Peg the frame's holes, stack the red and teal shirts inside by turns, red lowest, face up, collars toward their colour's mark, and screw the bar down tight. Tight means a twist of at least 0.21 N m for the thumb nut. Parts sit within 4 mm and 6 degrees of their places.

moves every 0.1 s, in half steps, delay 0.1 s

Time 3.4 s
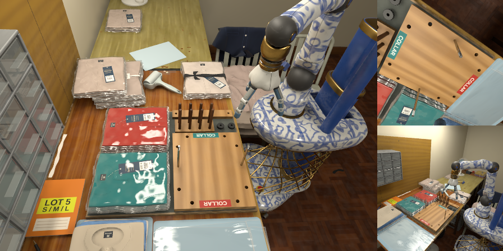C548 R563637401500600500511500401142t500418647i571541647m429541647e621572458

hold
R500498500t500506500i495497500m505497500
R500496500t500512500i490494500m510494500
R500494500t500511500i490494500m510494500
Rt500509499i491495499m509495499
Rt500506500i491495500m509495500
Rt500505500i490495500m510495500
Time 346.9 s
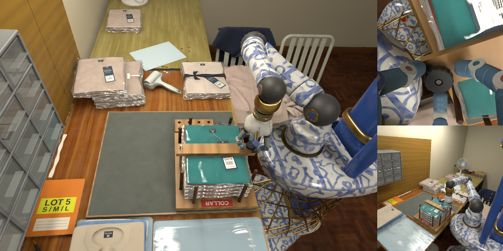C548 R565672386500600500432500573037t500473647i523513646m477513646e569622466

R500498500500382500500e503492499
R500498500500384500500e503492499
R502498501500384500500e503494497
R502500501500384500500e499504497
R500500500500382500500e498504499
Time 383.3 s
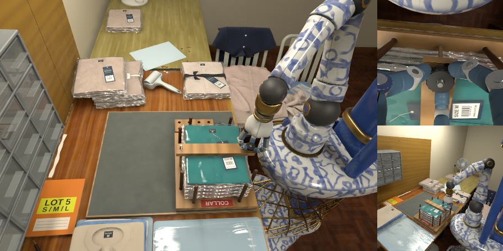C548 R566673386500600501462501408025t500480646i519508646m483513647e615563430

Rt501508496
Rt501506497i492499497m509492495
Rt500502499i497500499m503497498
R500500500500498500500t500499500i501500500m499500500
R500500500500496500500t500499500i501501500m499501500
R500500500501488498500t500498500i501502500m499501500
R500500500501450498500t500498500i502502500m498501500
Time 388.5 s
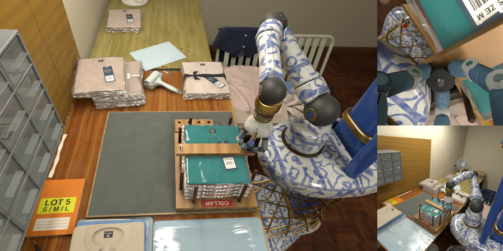C548 R566673386500600501446499584025t500480647i520507646m483513647e581601464

R499498502500506500500
R499498502500528500500
R499498502500552500500i485502495m509487494
R501498503500562500500
R501498503500560500500
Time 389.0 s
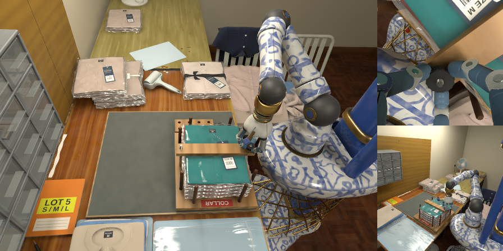C548 R565673386500600501465499594025t500480646i519508646m483512647e584598464

R501498503500540500500
Ri485503495m508487494
hold
hold
R502498501500540500500
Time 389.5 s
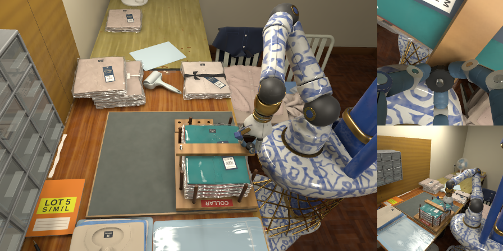C548 R565673386500600500493500600025t500480646i519509646m482511647e587593462

R502498501500578500500
R502498501502592501500
R501498503502594501500
R500498500499594502500i489498495m507485494
R499500502499588502500
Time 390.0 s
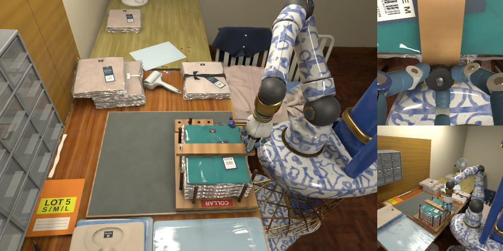C548 R566673386501600501545499589025t500479647i516513646m484513646e595583456

R500500500500556500500
hold
Ri491496497m506487496
hold
R500498500500506500500i492495496m506487495
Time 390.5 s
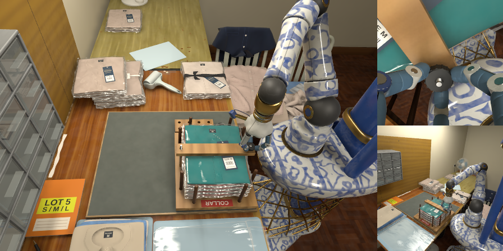C548 R566673386500600501583499556025t500479647i515513645m484511646e601577451

R500500500500540500500
R500500500500574500500
R500498500500590500500
R499500502500594500500
R499500502500594500500
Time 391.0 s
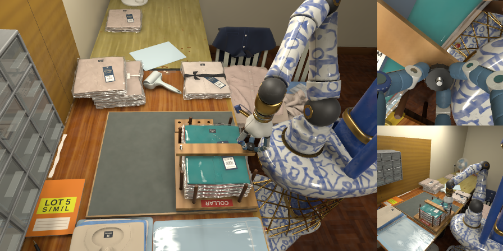C548 R566673386500600500599500514025t500478647i518509646m486515646e606571444

R498498499500588500500i490501497e516486478
R498500499502556501500t501512495i490503497m504482495
Ri486505497e497500501
R500498500500504500500i488501496
hold
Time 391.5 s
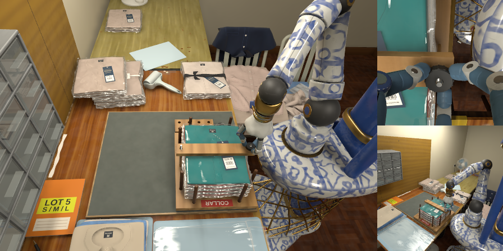C548 R566673386500600501590500456024t500479647i516511646m486514646e610568439

R499500502500508500500i491497496
R499500502500540500500e504496493
R499500502500574500500e506496494
R501500503500590500500e500500500
R500498500502594501500e499500502
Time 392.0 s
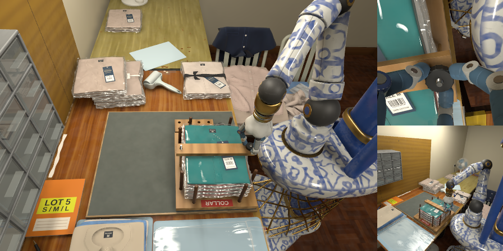C548 R566673386500600500574500433025t500479647i517509645m488517646e610567439

R496498499500594500500e502498494
R496498499500588500500t501511496i491502498e505496491
R499500502500556500500
R501500503500522500500t501512495i490500496m500481496
hold
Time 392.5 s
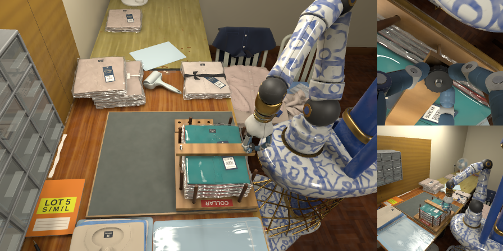C548 R566673386500600500509500400024t500478647i516509646m489517646e611567437

hold
R497500501500498500500t500506498i496500499m502492498
Rt500499500i500500501m501500500
R497500503500496500500i501501500m499500500
R497500501500490500500t500498500i501501500m497500500
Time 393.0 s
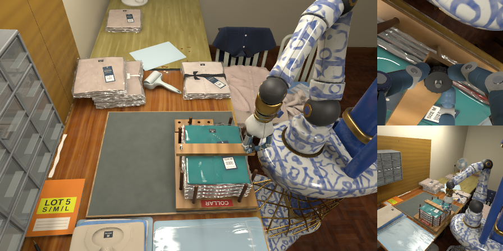C548 R566673386501600500508500400025t500478647i516509646m489519646e611567437

R497500501500464500500t500498500i501501499
R499502502500438500500t500497500i502501500m496500500
R499502502500426500500t500496500i505503500m492499501
R500502500500430500500i506503501m491497501
R500500500500456500500i504502501m493496501
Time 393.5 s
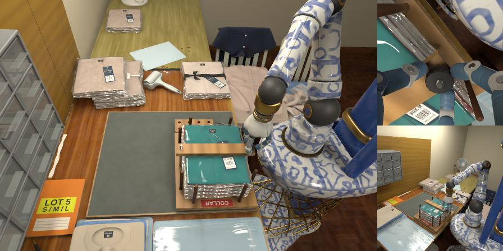C548 R566674386501600500547500412033t500474647i519512646m484519646e606571444

Rt500500499m496496500
hold
hold
Rt500503500i498498500m502498500
Rt500504500i496497500m504497500
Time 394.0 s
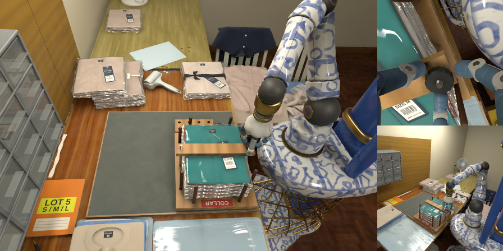C548 R566674386501600500563500422038t500473646i523514647m477514646e604573447

Rt500504500i495497500
Rt500504500i495498500m504497500
Rt500504500i495497500m500499500
R500500500t500504501i495497500
Rt500505498i492495496m509495496
Rt500517491i478487486m524486486
